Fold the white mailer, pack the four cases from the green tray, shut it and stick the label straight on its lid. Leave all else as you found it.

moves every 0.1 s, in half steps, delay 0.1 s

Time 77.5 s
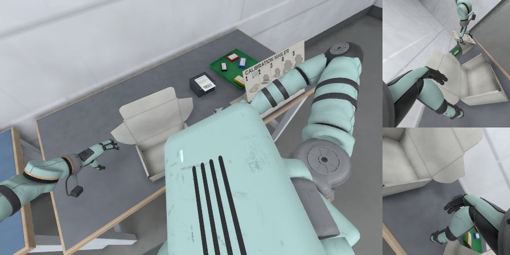C557 R528667366513598511435500576058t513504605i518575606m504575605e598582355 L422644315513597522449526418068t513501604i517421605m503421605e397566228

B499497504
B497492511
B494487519
B492482526
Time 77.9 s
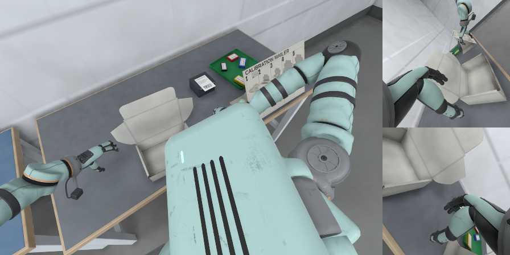C557 R527667366513598512433500574058t513504605i518575606m504575605e598582356 L422644313513597522451526417068t513501604i517421605m503421605e399566226

B490476534
B487470541
B485465548
B484461554
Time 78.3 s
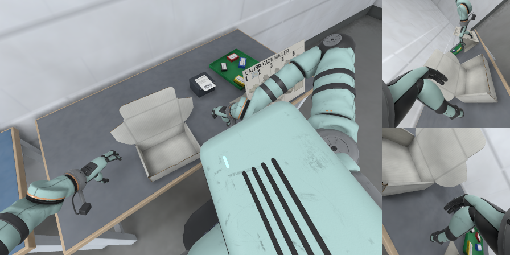C557 R526667367512598513425500566058t513504605i518575606m504575605e598582364 L428644303511597523460526412068t513501604i517421605m503421605e413566215

B483457560
B482453565
B481450569
B480447573
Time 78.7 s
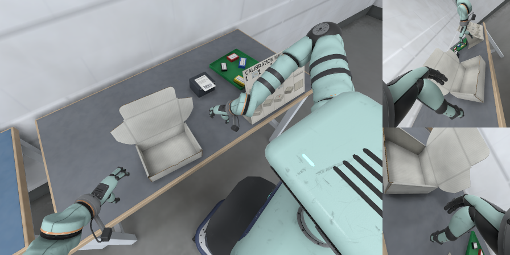C557 R524667370509598515414500551058t513504605i518575606m504575605e596582380 L440644287506597525478526406068t513501604i517421605m503421605e440566199

B479445576
B478442579
B478441581
B478440583
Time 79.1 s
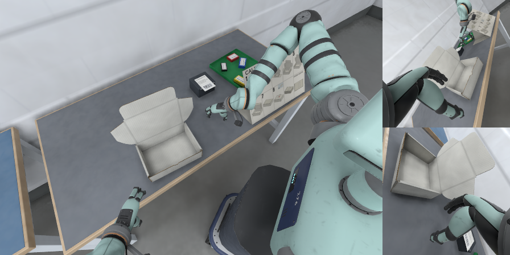C557 R521667372505598517404500530058t513504605i518575606m504575605e588582398 L458644272500597526500526403068t513501604i517421605m503421605e479566187

B478440582
B478441582
B478442581
B479443579
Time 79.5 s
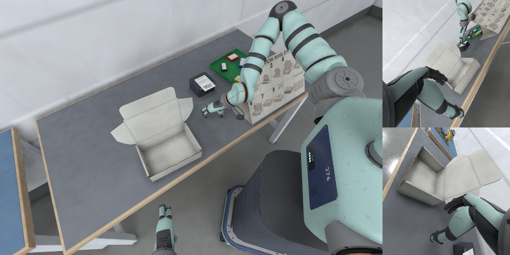C557 R517667374501598517400500505058t513504605i518575606m504575605e575582415 L482644261493597525525526407068t513501604i517421605m503421605e522566184

B479445575
B480447572
B481451568
B482454564
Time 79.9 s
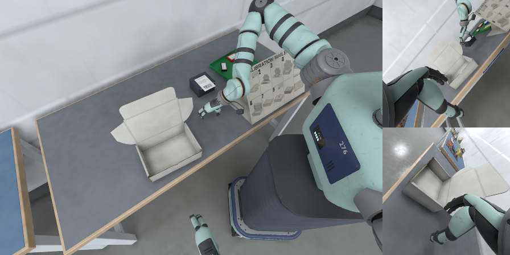C557 R513667374497598517402500482058t513504605i518575606m504575605e560582428 L504644257488597523545526415068t513501604i517421605m503421605e563566191

B483458558
B485463552
B487467546
B489472539
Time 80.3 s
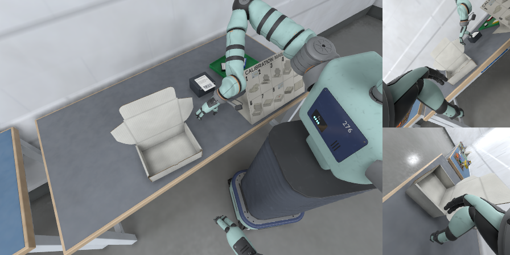C557 R510667374494599516406500465058t513504605i518575606m504575605e547582436 L522644257484597520559526424068t513501604i517421605m503421605e592566202

B490477532
B492483524
B495488516
B498494508
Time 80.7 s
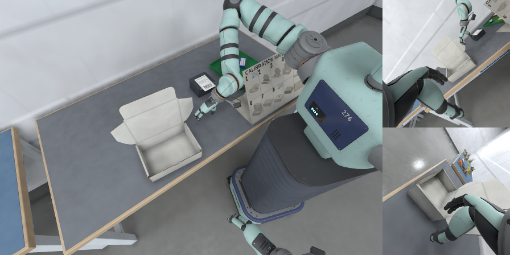C557 R509667374493599515410500457058t513504605i518575606m504575605e539582439 L531644259483597518566525429068t513501604i517421605m503421605e607566211

hold
hold
hold
hold
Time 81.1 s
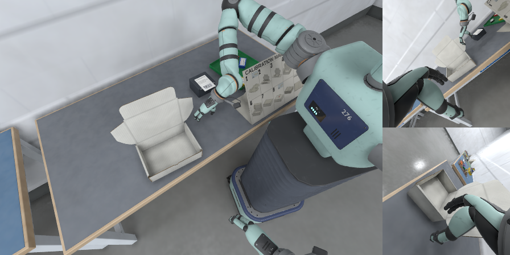C557 R508667373493598516410500456058t513504605i518575606m504575605e537582439 L531644258482597519566526430068t513501604i517421605m503421605e609566213

hold
hold
hold
hold
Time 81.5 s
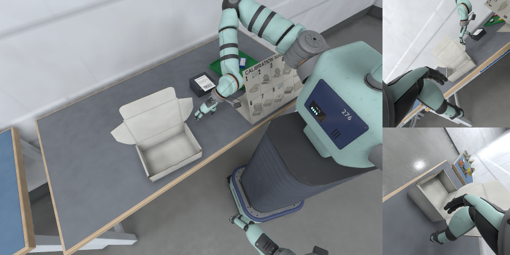C557 R509667374492599515410500456058t513504605i518575606m504575605e538582439 L531644258482597518566526430068t513501604i517421605m503421605e609566213

hold
hold
R520506528497522499500
R536514560496542500500
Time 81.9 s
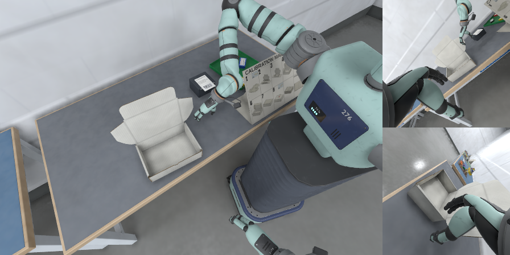C557 R509668374493599515409500458058t513504605i518575606m504575605e538582439 L531644258482597519566526430068t513501604i517421605m503421605e609566213

R530512591496534500500
R515508613497520499500
R507504622500512500500
R500502624500508500500
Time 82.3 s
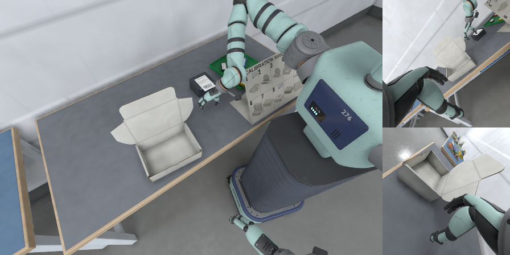C557 R514670395497599514402499480058t513504605i518575606m504575605e550584451 L531644258482597519566526430068t513501604i517421605m503421605e609566213

R499500622500506500500
R499500622500506500500
R501500621500508500500
R500500624500508500500e579494515
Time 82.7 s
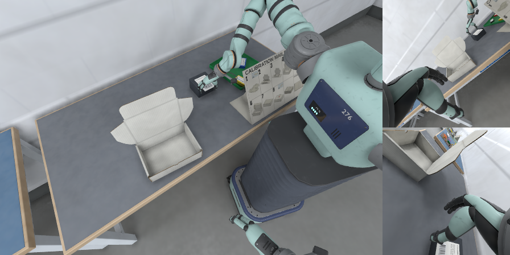C557 R514671422497599513401499484058t513504605i518575606m504575605e575581463 L531644258482597519566526430068t513501604i517421605m503421605e609566213

R499500622500506500500e564496508
R501500621500508500500
R501500621500508500500
R499500617500506500500
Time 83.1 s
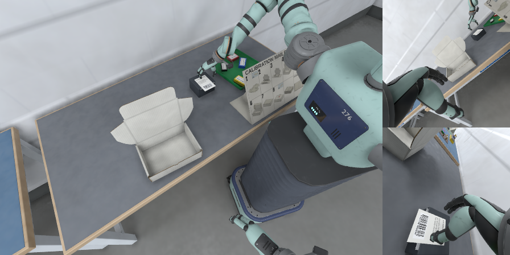C557 R514672449498599513401500490058t513504605i518575606m504575605e589580464 L531644258482597519566526430068t513501604i517421605m503421605e609566213

R500498598501506502500
R501496575
R502498565500504500500
R505498571502506499500
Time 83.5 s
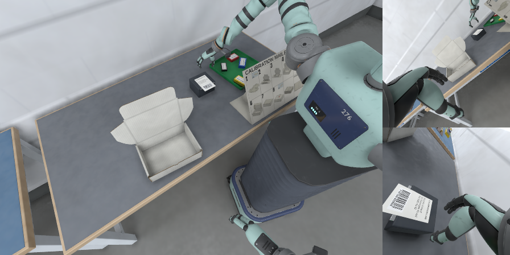C557 R514672469498599512400499493058t513504605i518575606m504575605e589576463 L531644258482597518566525430068t513501604i517421605m503421605e609566213

R515500583502506499500
R524504592500508500500
R549508592500510500500
R577512585500512500500
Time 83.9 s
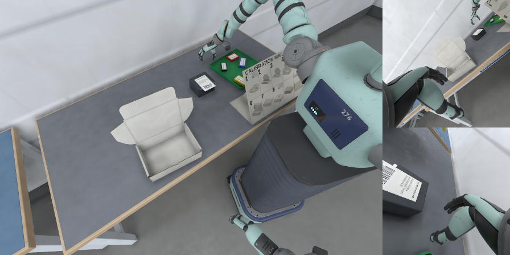C557 R518674488499599512400499499058t513504605i518575606m504575605e581573461 L531644258482597518566525430068t513501604i517421605m503421605e609566213

R599516566500514500500
R610516546500516500500
R616518536499516498500
R619518532499514498500
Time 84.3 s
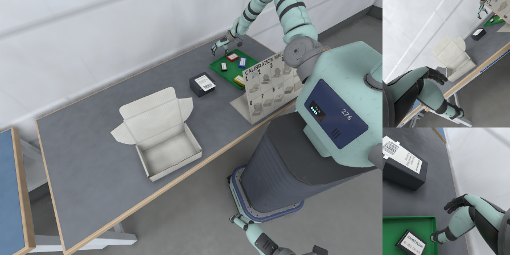C557 R540678501500599511400499509058t513504605i518575606m504575605e584574462 L531644258482597518566526430068t513501604i517421605m503421605e609566213

R618518530499514498500
R616520531497514499500
R616520531497514499500
R613518531500514500500
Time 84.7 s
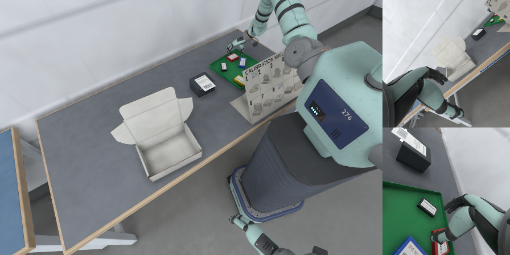C557 R565683508501600509402500520058t513504605i518575606m504575605e583577463 L531644258482597519566526430068t513501604i517421605m503421605e609566213

R573510519500510500500
R526502506
hold
R501496497
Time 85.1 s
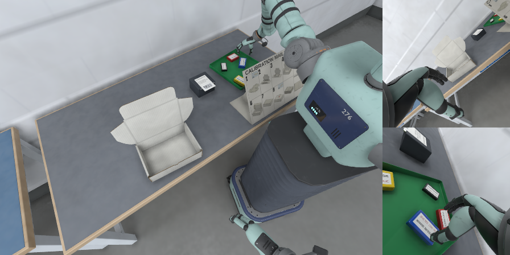C557 R578685511502600509403500525058t513504605i518575606m504575605e580584465 L531644258482597518566525430068t513501604i517421605m503421605e609566213

R501500497
R503530501
R505562502e485564511
R505574502e495572512
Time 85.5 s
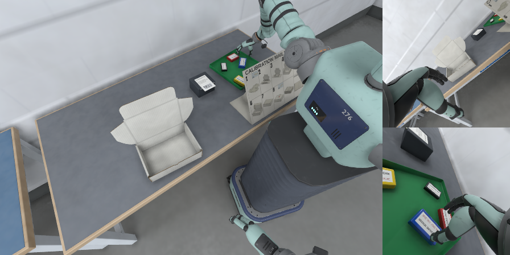C557 R578690511502600509403500525058t513504605i518575606m504575605e579587466 L531644258482597519566526430068t513501604i517421605m503421605e609566213

R505570502m500498500e503566510
R503550498t500503500i500497500m500495500
R503526498
R503510498m500495500
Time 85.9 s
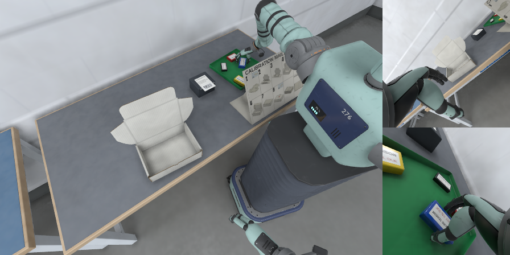C557 R578703512502600508403500525055t513505605i518573606m504572605e579601468 L531644259482597518566525430068t513501604i517421605m503421605e609566213

Rt500503500i500497500m500495500
Rt500503500i500496500m500495500
Rm500495500
Rt500503500i500496500m500495500
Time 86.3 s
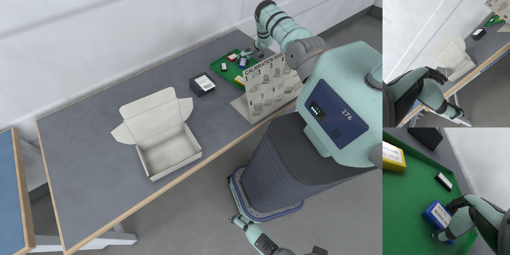C557 R579704512502600509403500525046t513508605i518569606m504566605e579603468 L531644258482597518566525430068t513501604i517421605m503421605e609566213

R502496499t500503500i500495500m500495500
Rt500499500i500495500m500500499
Ri500495500m500501500
Ri500494500
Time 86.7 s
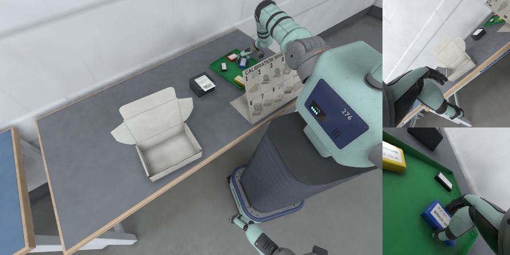C557 R578704512502600509403500525044t513508605i518564606m504564605e579603468 L531644258482597518566525430068t513501604i517421605m503421605e609566213

Rt500503500i500497500m500498500
R502486499t501512499i500494499m500496499
R502472499t501520497i500490497m500493498
R502450499t501521497i499488497
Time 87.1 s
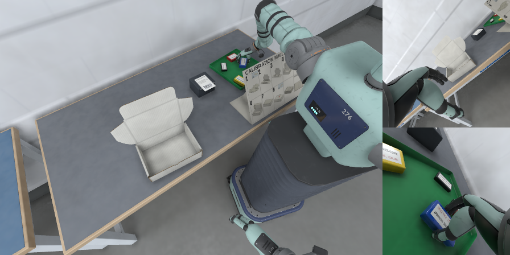C557 R578703512502600509403500525041t513509605i518562606m504563605e579602468 L531644258482597518566525430068t513501604i517421605m503421605e609566213

R502430499t501521496i499486496m500492498
R502422499i499485497
R503424496500500500500
R501450497i500486497
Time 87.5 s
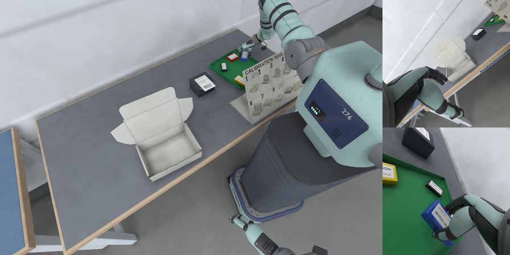C557 R579689512502600509403500525040t513510604i517562605m503562605e580590466 L531644258482597518566525430068t513501604i517421605m503421605e609566213

R502480499
hold
hold
R453486485500494500500
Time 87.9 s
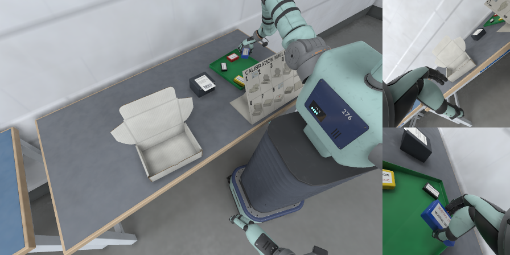C557 R579685512502600509403500525040t513510604i518562606m503562605e580584465 L531644258482597518566525430068t513501604i517421605m503421605e609566213

R406478470500488500500
R390474463500488500500
R388472464500488500500
R388474464498486501500
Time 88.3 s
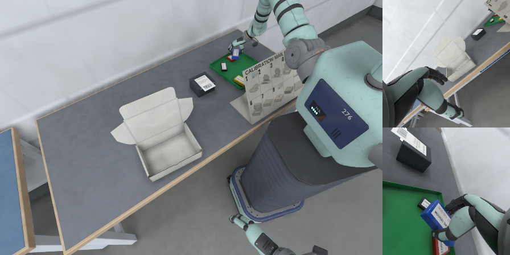C557 R559682506502600510402500518040t513510604i518562606m503562605e581577463 L531644258482597518566525430068t513501604i517421605m503421605e609566213

R391474465499486503500
R391474465501486502500
R392474459500488500500
R404476444498488501500
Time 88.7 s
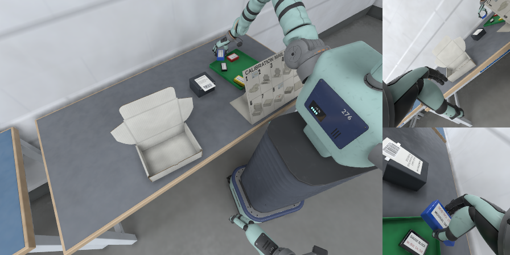C557 R534677498501600510400501508040t513510604i518562606m503562605e581573461 L531644258482597518566525430068t513501604i517421605m503421605e609566213

R417478425499488503500
R438480406501488502500
R460482401501490502500
R483484425e539510513
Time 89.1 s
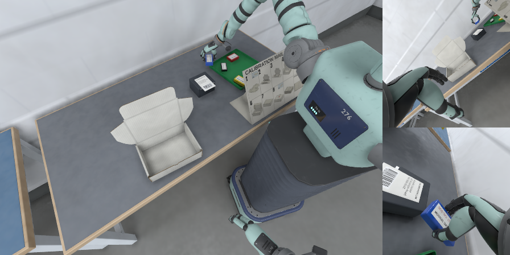C557 R517673481500599510400500499040t513510604i518562606m503562605e580572460 L531644258482597518566525430068t513501604i517421605m503421605e609566213

R499492450498496501500e546524518
R503498460e538528515
R501498465e526522510
R499496466498498501500e515514506
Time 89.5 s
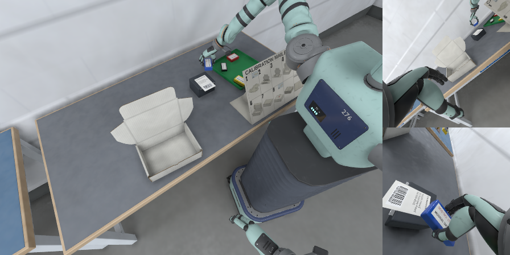C557 R516672470500600510400500497040t513510604i518562606m503562605e589575463 L531644258482597518566526430068t513501604i517421605m503421605e609566213

R499494466
R499494466500498500500
R499492450500496500500
R501492415
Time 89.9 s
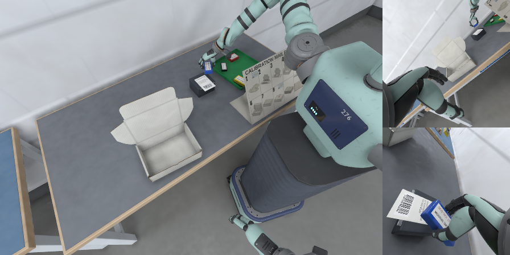C557 R515672463500600510400500495040t513510604i518562606m503562605e592578464 L531644258482597518566525430068t513501604i517421605m503421605e609566213

R502492389500494500500
R502490380500494500500
R501490378498494501500
R500490381498494501500
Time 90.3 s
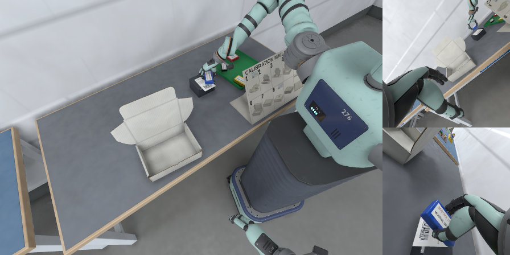C557 R515671439499599510400500492040t513510604i518562606m503562605e591581465 L531644258482597518566525430068t513501604i517421605m503421605e609566213

R500490381500494500500
R500490381499492498500
R502490380497492499500
R502490380498494501500
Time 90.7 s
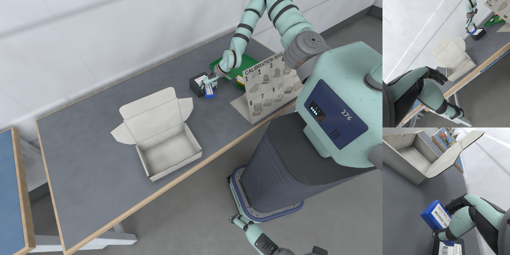C557 R514669413499600510401500486040t513510604i518562606m503562605e575582463 L531644258482597518566525430068t513501604i517421605m503421605e609566213

R495492381498494501500
R487494383499492498500
R472496389500490500500
R451498399500488500500
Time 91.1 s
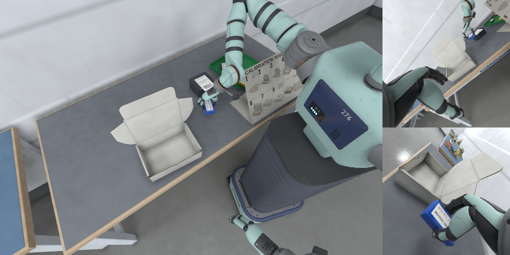C557 R511669387499600509402500481040t513510604i518562606m503562605e549582450 L531644258482597518566525430068t513501604i517421605m503421605e609566213

R431502413498486501500
R413506427498484501500
R402508440498484501500
R396508448498484501500
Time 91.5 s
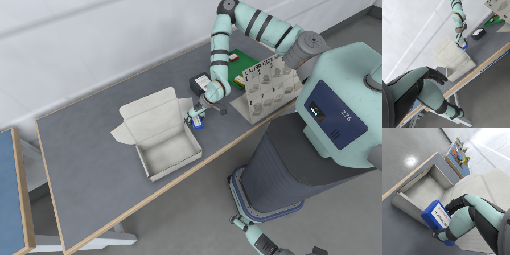C557 R495670368498600510404501471040t513510604i518562606m503562605e532584433 L531644258482597518566526430068t513501604i517421605m503421605e609566213

R393508452498484501500
R393508452499484503500
R397512455497484504500e469522428
R403524458497484504500
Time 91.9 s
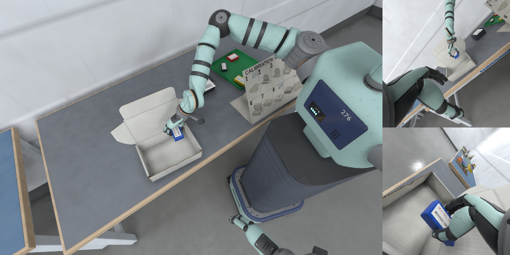C557 R471674356498600509409502460040t513510604i518562606m503562605e524588419 L531644258482597518566525430068t513501604i517421605m503421605e610566213

R422542468499488503500
R455568486499494503500
R482584501
R495592507
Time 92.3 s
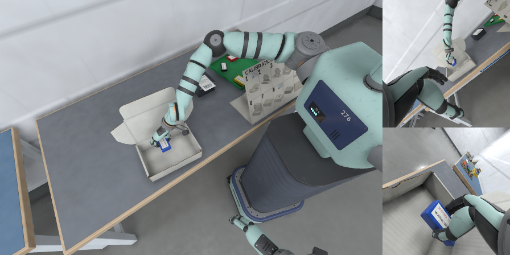C557 R458686350497600509412501453040t513510604i518562606m503562605e519597405 L531644258482597519566526430068t513501604i517421605m503421605e610566213

R500584509
R500564509e504554479
R499540507e504534482
R501516506
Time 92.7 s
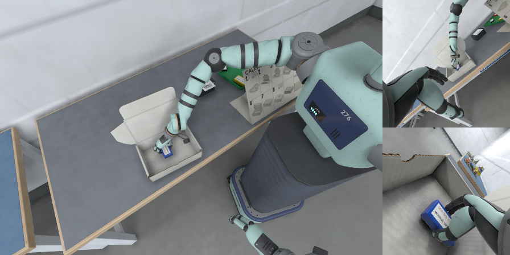C557 R458703350496600508412501453040t513510604i518562606m503562605e519612400 L531644258482597519566526430068t513501604i517421605m503421605e610566213

hold
hold
hold
hold
hold
